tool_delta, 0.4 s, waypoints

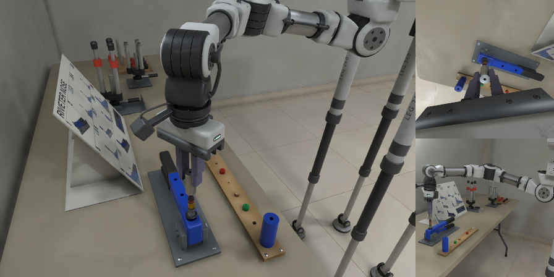R -26 341 394, 0 100 0, -79 0 61, 20. Base. Camera 1293, 1 55 84, 100 -2 0

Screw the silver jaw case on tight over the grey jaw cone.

R501501517501499500491 B500500500
